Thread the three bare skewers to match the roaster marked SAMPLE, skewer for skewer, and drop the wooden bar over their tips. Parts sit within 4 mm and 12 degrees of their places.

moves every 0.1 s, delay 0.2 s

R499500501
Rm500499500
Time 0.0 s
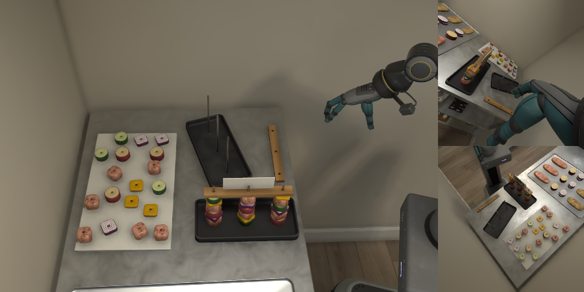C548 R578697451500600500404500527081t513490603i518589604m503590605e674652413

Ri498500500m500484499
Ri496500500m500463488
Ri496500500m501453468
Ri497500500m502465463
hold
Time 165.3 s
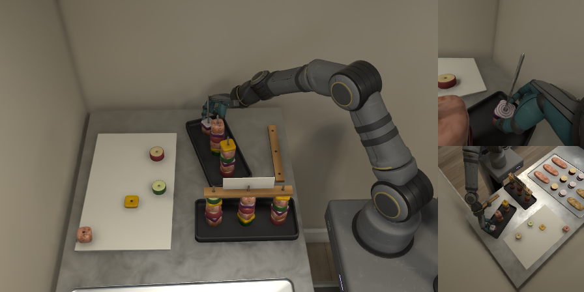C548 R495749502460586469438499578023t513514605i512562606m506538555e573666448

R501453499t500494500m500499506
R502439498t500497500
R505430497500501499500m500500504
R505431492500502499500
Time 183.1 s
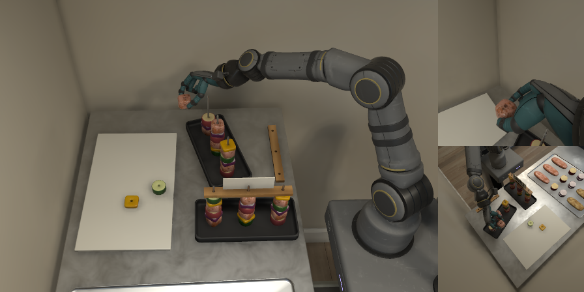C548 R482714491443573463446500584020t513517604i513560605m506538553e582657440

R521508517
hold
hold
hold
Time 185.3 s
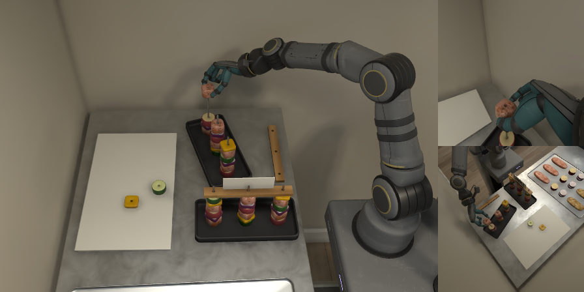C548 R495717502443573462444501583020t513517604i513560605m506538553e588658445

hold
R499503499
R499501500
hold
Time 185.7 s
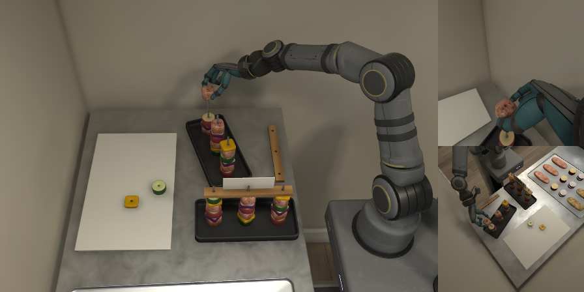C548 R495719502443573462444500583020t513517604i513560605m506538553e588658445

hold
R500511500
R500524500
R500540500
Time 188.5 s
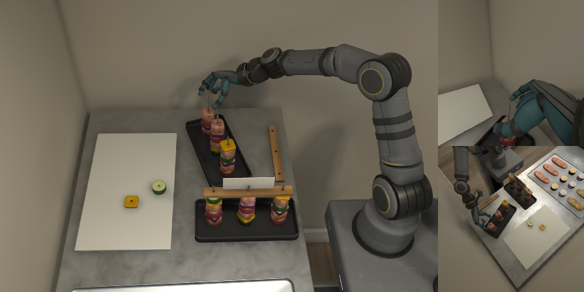C548 R494722499447574459439499579034t513507604i513571605m506536561e587660448

R469493439505479497500
R465510437505478497500
R462521438505477497500
R459527441505477497500
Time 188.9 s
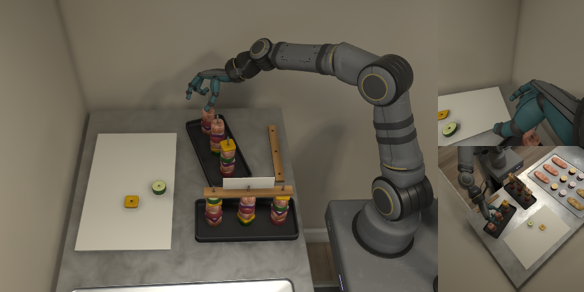C548 R487714483458578453423497564034t513507604i513571605m506536562e585657441

R455530444505477497500
R452531447505477497500
R449532449505478497500
R448533452505479497500
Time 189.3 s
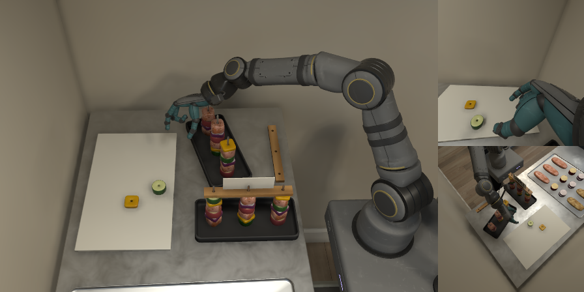C548 R474722464474582449410498543034t513507604i513571605m506536562e578660443

R447535456504481498500
R448538460504483498500
R455539467503487498500
R466538476502491499500
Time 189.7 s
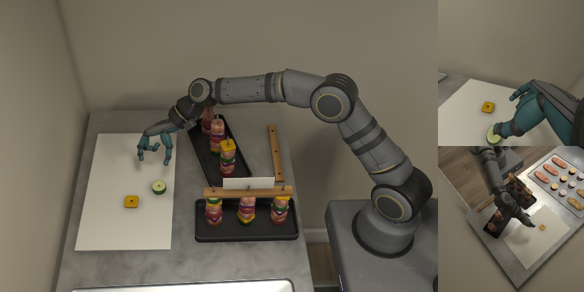C548 R459732449489585449402499521034t513507604i513571605m506536562e563671444

R479530485
R489519493501498501500
hold
hold
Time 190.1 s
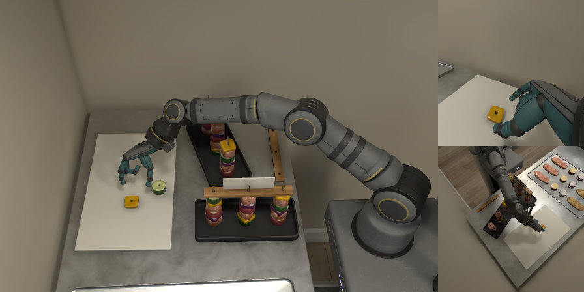C548 R448744442495586450401501511034t513507604i513571605m506536562e550687442

R500500500500500500500
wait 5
R500499501
hold
hold
hold
R497504495t500503500i500498500
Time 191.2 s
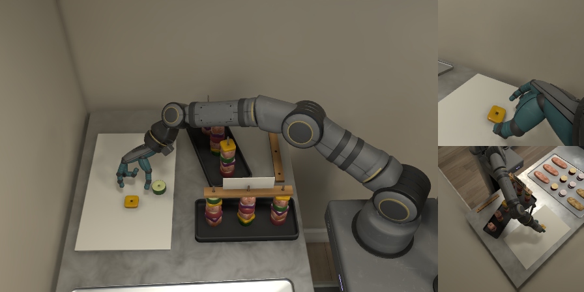C548 R448745441495587450401500510034t513507604i513571605m506536562e549689441

R494510490t500505500i500495500
R493519488t500503500i500498500
R493524489
R495523492
R497520495
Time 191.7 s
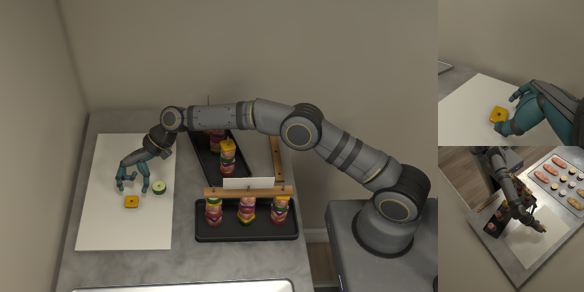C548 R446747439495587450401500510029t513510604i513568605m506536562e548690440

R499513498
hold
hold
hold
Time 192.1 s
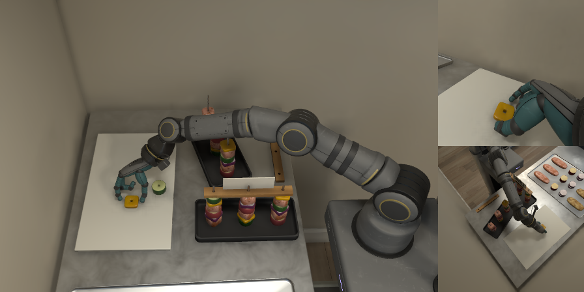C548 R445754437495587450401500510030t513510604i513569605m506536562e546694440

hold
R500500500t500502500i500497500
R500501500t500504500i500495500
Rt500504500i500495500
Rt500504500i500495500
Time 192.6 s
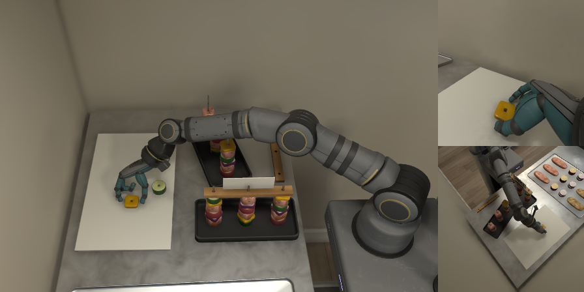C548 R445755437495587450401500510028t513511604i513567605m506536562e546694440

Rt500504500i500495500
Rt499504500i500495500
Rt499500500i500499500
R500498501t500505499i501495499
R502487502t501510499i501490498m500500497
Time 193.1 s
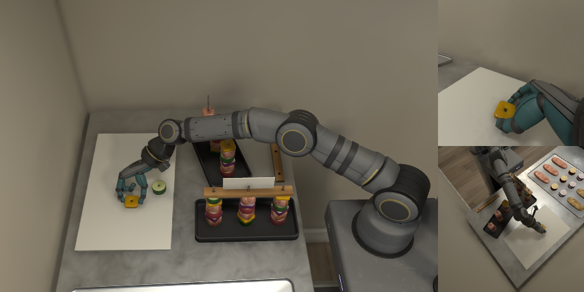C548 R445755437495587450401500510021t513515604i513562605m506536562e546695440

R505475506500501500500t501513498i501487497
R515465518500504500500t501510498i501490498
R526461532500507500500t501507499i501493499m500500497
R535460544500510500500t500505499i501494499
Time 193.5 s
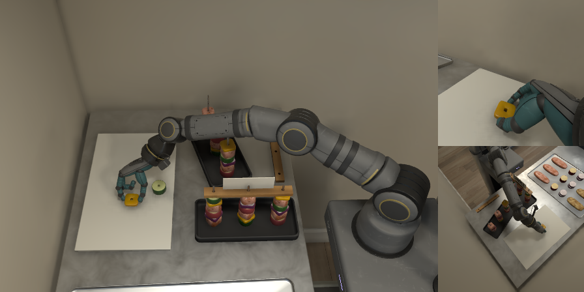C548 R445752438495587450401500510019t513517604i513560605m506536560e547693440

R540461550500511500500t500506499m500500497
R542463553500513500500t500508499i501492499m500500497
R543464553500514500500t500509498i501491498
R543465554500515499500t500511498i501489498m500500498
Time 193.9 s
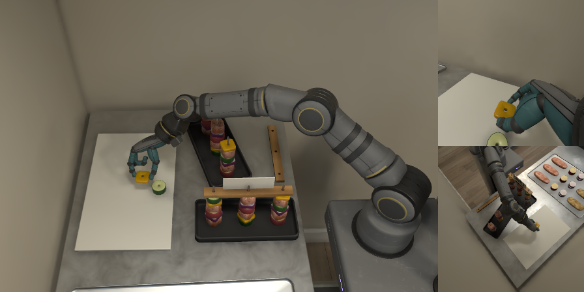C548 R454740449490587451402500519019t513516604i513560605m506536557e556680444

R543466554500515499500t501512498i501488497m500501498
R544468554500515499500t501513498i501487497
R544469554500515500500t501511498i501489498
R544470555500515500500t501507499i501493499
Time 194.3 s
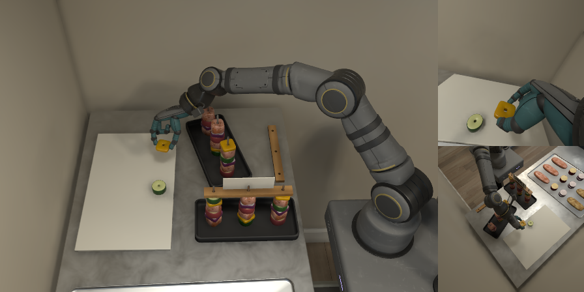C548 R467729466482587453406500535019t513517604i513560605m506537554e568669446

R544472556500514500500t500505499i501495499
R544475555500513499500m500500501
R542480553500511499500
R536491545500508499500
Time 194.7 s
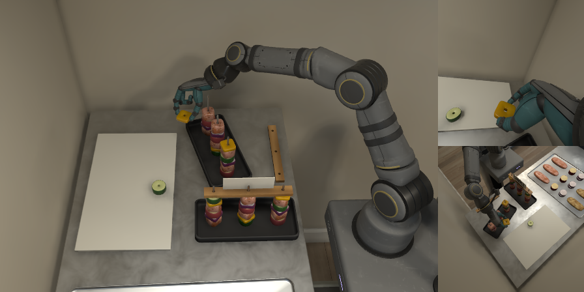C548 R481720484475587457413499550020t513517604i513560605m506537553e577663446

R527500535500505500500
R517505522
hold
hold
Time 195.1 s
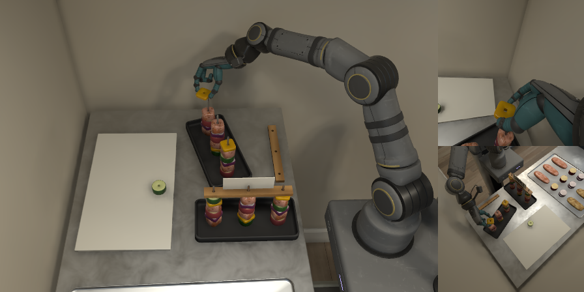C548 R493715499471587459419500558020t513516604i513560605m506538554e581662448

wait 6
R499500499
hold
hold
R499501500
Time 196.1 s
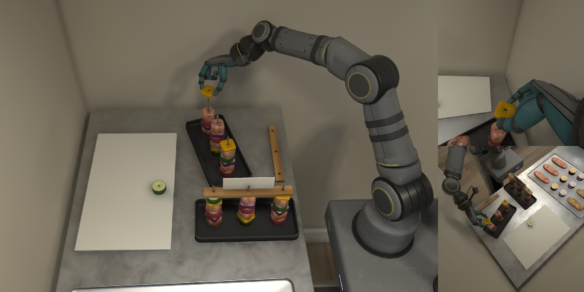C548 R495716502470587460419500559020t513516604i513560605m506538554e582663449

R499504500
R499506501
R499506501
R500506500
R500505500
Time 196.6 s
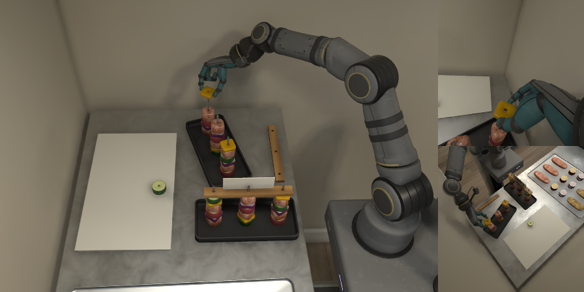C548 R495718502471587460419500559020t513516604i513560605m506538554e582663449

R500505500
R499505500
R499505500
hold
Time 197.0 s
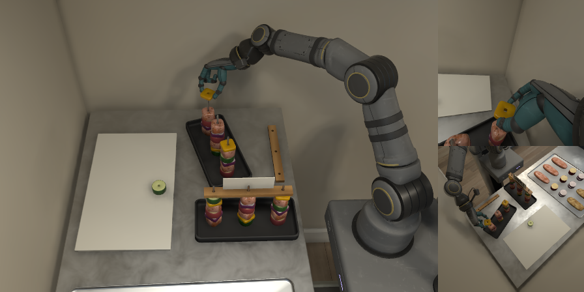C548 R495719502470587460419500559020t513516604i513560605m506538554e582663450

hold
hold
hold
R500508500
R500516500
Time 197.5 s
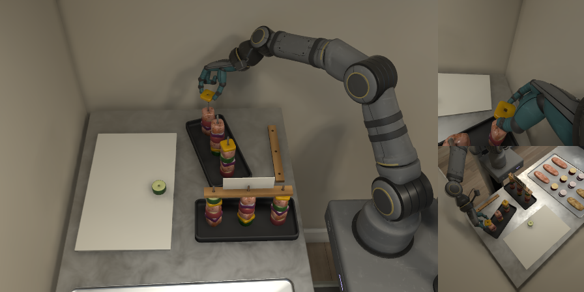C548 R495721502470587460419500559020t513516604i513560605m506538554e581664450

R500526500
R500530500
R500528499
R500523499
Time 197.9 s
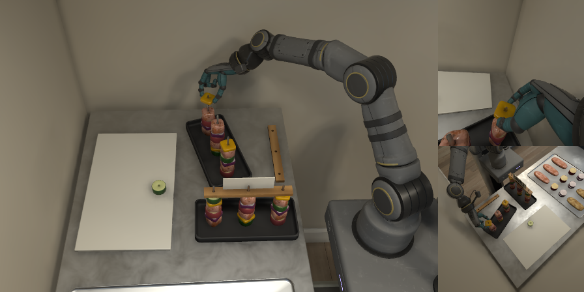C548 R495724502471587460419500559020t513516604i513560605m506538554e581664451

hold
R500507500
hold
hold
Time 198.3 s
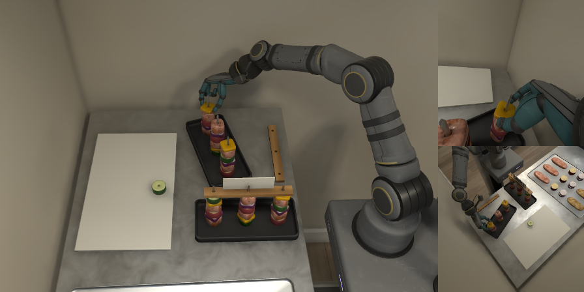C548 R495732502471587460419500559020t513516604i513560605m506538554e581666453

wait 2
R499500500t500503500i500497500
R499501500t499500500i500499500
Rt500499500i500501500
Rt500498500i500502500
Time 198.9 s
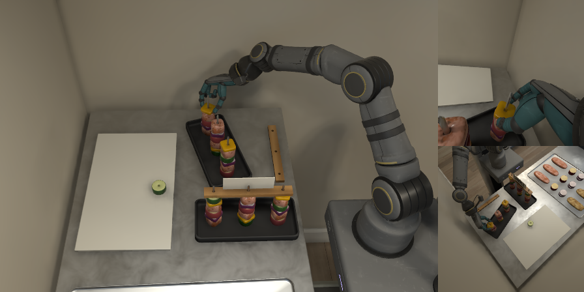C548 R495733502470587460419500559021t513516604i513561605m506538554e581667453

Rt500498500i500502500
R500498499t500497500i500503500
R499487499t500494500i500508500m500499503
R497474498500501500500i500507500m500500505
R489462491500502500500m500500505
